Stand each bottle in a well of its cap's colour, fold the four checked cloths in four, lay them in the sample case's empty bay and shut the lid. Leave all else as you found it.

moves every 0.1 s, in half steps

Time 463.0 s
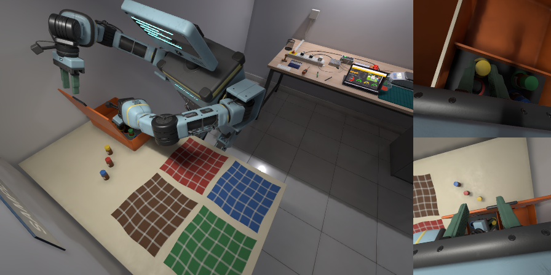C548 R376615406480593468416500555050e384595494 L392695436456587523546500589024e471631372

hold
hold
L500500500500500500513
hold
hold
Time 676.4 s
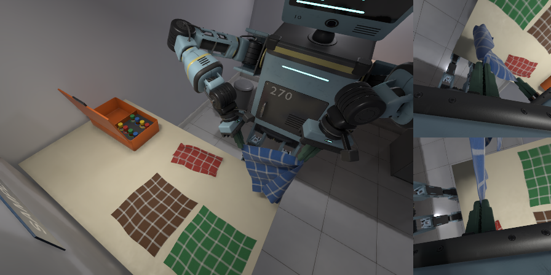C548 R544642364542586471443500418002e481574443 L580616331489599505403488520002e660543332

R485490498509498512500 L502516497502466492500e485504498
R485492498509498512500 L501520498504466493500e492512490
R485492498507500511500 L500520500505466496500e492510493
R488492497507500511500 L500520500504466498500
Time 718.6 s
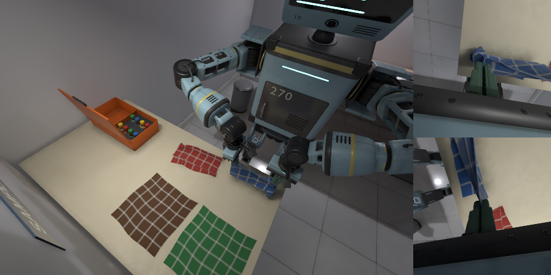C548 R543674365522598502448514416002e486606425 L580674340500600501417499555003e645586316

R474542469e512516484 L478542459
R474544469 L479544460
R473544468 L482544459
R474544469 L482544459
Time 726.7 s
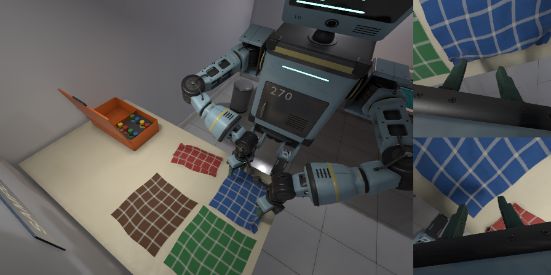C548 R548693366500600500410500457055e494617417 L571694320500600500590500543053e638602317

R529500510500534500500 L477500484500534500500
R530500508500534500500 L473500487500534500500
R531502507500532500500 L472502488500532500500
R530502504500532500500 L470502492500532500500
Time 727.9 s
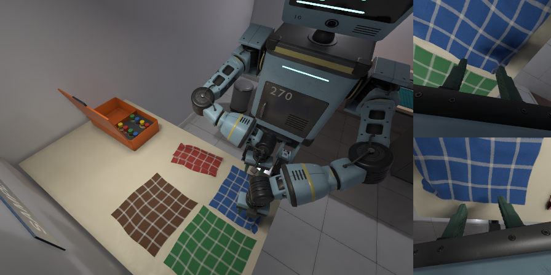C548 R568695366500600501405500532055e505625409 L553696318500600500595500468053e622609325

R527506490500532500500 L474506508500532500500
R527504490500528500500 L474506508499528502500
R522504490499524502500 L479506508499524502500
R517504491499518502500 L484504507500518500500
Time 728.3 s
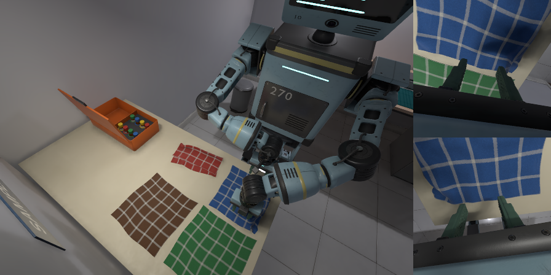C548 R573696364499600501414499550055e510629406 L548697319500600500586500449053e618611328

R513504494498514499500 L487502506500514500500
R506502497498508499500 L492502505500508500500
hold
hold
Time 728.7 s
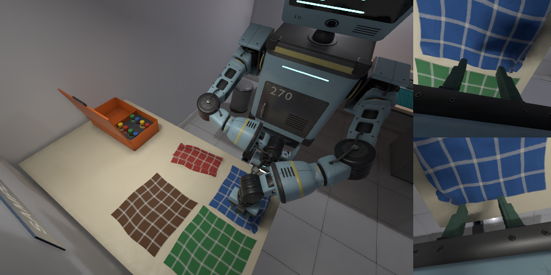C548 R574696363500600500416500555055e511630406 L546698320500600500584500445053e616612330

R499504502 L500504500
R494528506500498500500 L497528498500498500500
R491552511500496500500 L496552500500496500500
R492558509500496500500 L497558501500496500500
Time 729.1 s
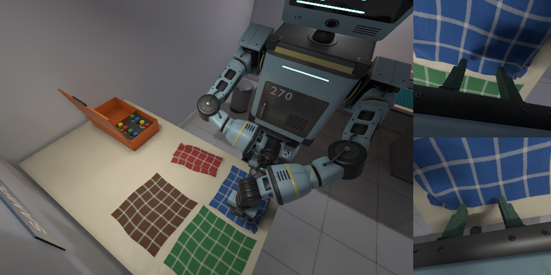C548 R573704365500600500415500553055e511633408 L546705320500600500585500447053e614616332

R495546504500496500500e507514504 L498546499
R500526500 L498526499
hold
hold
hold
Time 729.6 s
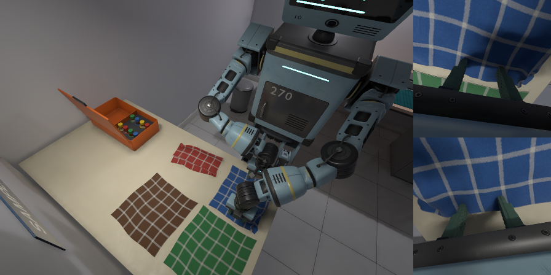C548 R573709365500600500415500552055e512635408 L546710320500600500585500447053e613621335

L502502501
R499506502 L502506501
R499510502 L500510500
R500510500 L500510500
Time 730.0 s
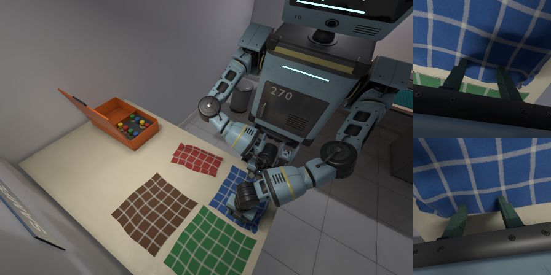C548 R573710365500600500415500552055e512635408 L546711320500600500585500447053e612621336

R500510500 L500512500
L500510500
R500508500
R500506500 L500508500
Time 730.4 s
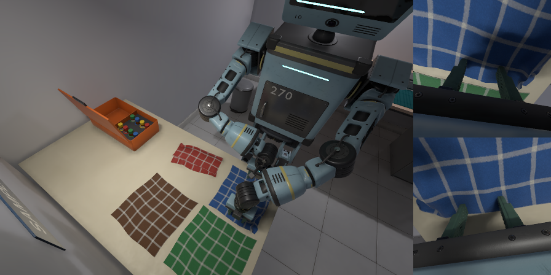C548 R573710365501600500415501552054e512635409 L546711320500600500585500447053e612621336

R497506501502500501492 L500506500500500500494
R497504501 L500504500
hold
R498504499
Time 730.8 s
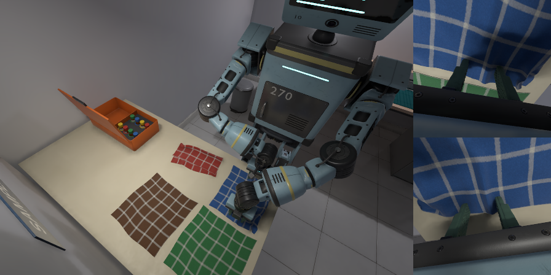C548 R573710365501600500415501552047e512635409 L545711320500600499585500447047e612621336

R498504499501500503496 L502504501500500500495
hold
R497504501502500501493 L503504499501500498494
hold
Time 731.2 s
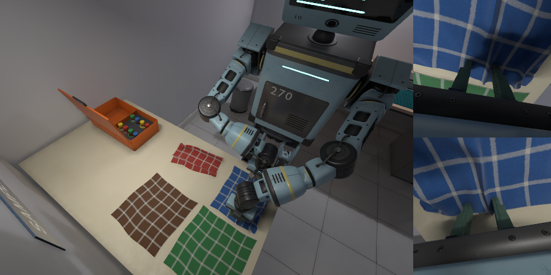C548 R573710365501600500415500552036e512635409 L546711320500600500585500447036e612621336

R497506501 L500506500
hold
R497506501501500503496 L502506501500500500495
hold
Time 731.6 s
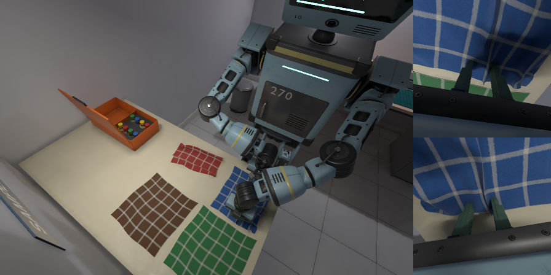C548 R573710365500600500415500552032e512635409 L545711320500600499585500447031e612621336

R497506501502500501493 L503508499500500500494
hold
L502506501
hold
R497506501501500503495 L502506501501500498495
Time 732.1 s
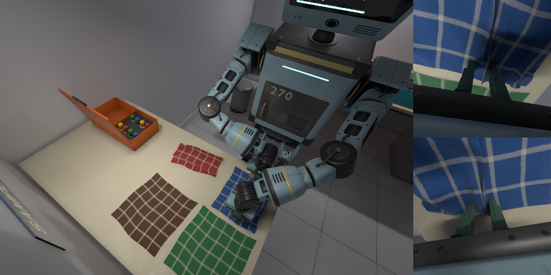C548 R573710365501600501415500552025e512635409 L546711320500600499585500447025e612621336

hold
R497506501500500500494 L502506501500500500494
hold
hold
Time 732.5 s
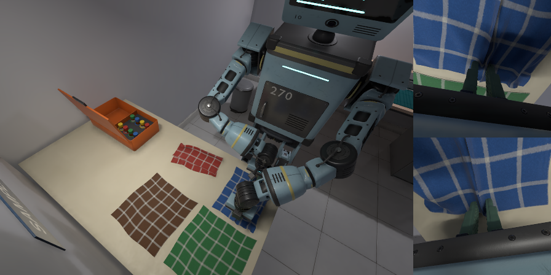C548 R573710365501600500415501552014e512635409 L545711320500600499585500447015e612621336

R497506501501500503500
R497506501501500503496 L503508499501500498495
hold
R497506501502500501496 L501506498501498498497
